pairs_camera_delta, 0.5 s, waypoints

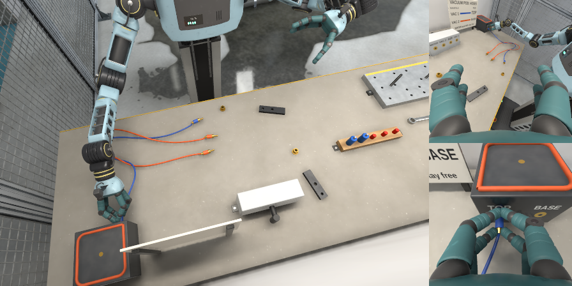R -318 241 746, 21 96 17, -97 23 -8, 0, tips 19 -4 130, 19 6 131, -19 7 130, -19 -12 130. L 309 -337 765, -81 57 13, -57 -82 6, 112, tips 19 66 131, 19 -66 131, -19 -66 131, -19 66 131. Base. Camera 828, -3 -45 -89

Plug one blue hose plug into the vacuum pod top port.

R: position x=-1 y=-3 z=+1 rotation rx=-0.8 ry=+0.2 rz=+0.0 grip=+1 thumb thumb_x=+0 thumb_y=+22 thumb_z=-14 index index_x=+0 index_y=-34 index_z=-25 middle middle_x=+0 middle_y=-31 middle_z=-21 ring ring_x=+0 ring_y=+30 ring_z=-20 | L: position x=+1 y=+3 z=+0 rotation rx=+0.1 ry=+0.0 rz=+0.0 | base forward=+0 left=+0 turn_left=+0.1
